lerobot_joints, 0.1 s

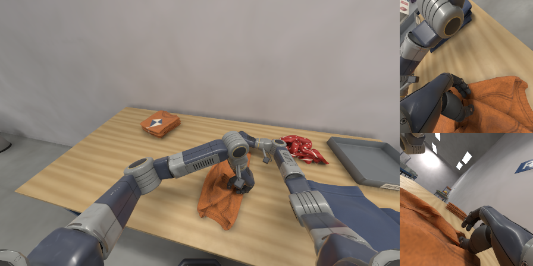R joints 30 54 -39 30 119 -78 -100, 647 -165 855, 28 70 -65, 25 61 76, 21, tips 15 29 124, 24 65 125, 6 65 125, -10 40 66, -21 39 59. L joints -11 67 -67 74 66 -88 -20, 388 -142 861, 4 34 -94, 11 93 34, 24, tips 15 -27 124, 24 -66 125, 7 -66 125, -10 -40 66, -21 -39 60. Torso joints 516. Base. Head 0 40. Camera 119 -2 1386, 76 0 -65, 0 -100 0
{"right_j1.pos": 29.6, "right_j2.pos": 54.0, "right_j3.pos": -38.6, "right_j4.pos": 30.2, "right_j5.pos": 119.2, "right_j6.pos": -78.2, "right_j7.pos": -100.4, "right_grip.pos": 22, "right_thumb_x.pos": 15.2, "right_thumb_y.pos": 29.0, "right_thumb_z.pos": 124.3, "right_index_x.pos": 23.6, "right_index_y.pos": 64.8, "right_index_z.pos": 125.4, "right_middle_x.pos": 6.3, "right_middle_y.pos": 64.6, "right_middle_z.pos": 125.3, "right_ring_x.pos": -9.8, "right_ring_y.pos": 40.5, "right_ring_z.pos": 65.9, "right_little_x.pos": -21.2, "right_little_y.pos": 38.7, "right_little_z.pos": 59.4, "left_j1.pos": -10.7, "left_j2.pos": 67.2, "left_j3.pos": -66.5, "left_j4.pos": 74.2, "left_j5.pos": 66.5, "left_j6.pos": -88.3, "left_j7.pos": -20.1, "left_grip.pos": 25, "left_thumb_x.pos": 15.0, "left_thumb_y.pos": -27.4, "left_thumb_z.pos": 124.3, "left_index_x.pos": 23.7, "left_index_y.pos": -66.1, "left_index_z.pos": 125.0, "left_middle_x.pos": 6.5, "left_middle_y.pos": -66.0, "left_middle_z.pos": 125.0, "left_ring_x.pos": -9.5, "left_ring_y.pos": -40.4, "left_ring_z.pos": 66.2, "left_little_x.pos": -21.1, "left_little_y.pos": -38.7, "left_little_z.pos": 59.9, "t1.pos": 515.7, "forward.pos": 0.0, "left.pos": 0.0, "turn_left.pos": 0.0, "pan.pos": -0.1, "tilt.pos": 40.1}

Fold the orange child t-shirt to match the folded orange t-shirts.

{"right_j1.pos": 30.7, "right_j2.pos": 53.9, "right_j3.pos": -38.6, "right_j4.pos": 31.0, "right_j5.pos": 118.9, "right_j6.pos": -78.9, "right_j7.pos": -99.8, "right_grip.pos": 21, "right_thumb_x.pos": 15.2, "right_thumb_y.pos": 28.6, "right_thumb_z.pos": 124.4, "right_index_x.pos": 23.6, "right_index_y.pos": 64.7, "right_index_z.pos": 125.4, "right_middle_x.pos": 6.3, "right_middle_y.pos": 64.5, "right_middle_z.pos": 125.4, "right_ring_x.pos": -9.9, "right_ring_y.pos": 40.5, "right_ring_z.pos": 65.4, "right_little_x.pos": -21.0, "right_little_y.pos": 38.8, "right_little_z.pos": 59.4, "left_j1.pos": -10.7, "left_j2.pos": 67.5, "left_j3.pos": -66.0, "left_j4.pos": 74.4, "left_j5.pos": 66.8, "left_j6.pos": -88.6, "left_j7.pos": -20.0, "left_grip.pos": 25, "left_thumb_x.pos": 15.3, "left_thumb_y.pos": -27.5, "left_thumb_z.pos": 123.8, "left_index_x.pos": 23.3, "left_index_y.pos": -66.5, "left_index_z.pos": 125.0, "left_middle_x.pos": 6.3, "left_middle_y.pos": -66.4, "left_middle_z.pos": 124.9, "left_ring_x.pos": -9.5, "left_ring_y.pos": -40.6, "left_ring_z.pos": 66.2, "left_little_x.pos": -21.0, "left_little_y.pos": -38.6, "left_little_z.pos": 60.0, "t1.pos": 515.8, "forward.pos": 0.0, "left.pos": 0.0, "turn_left.pos": 0.0, "pan.pos": -0.1, "tilt.pos": 40.2}
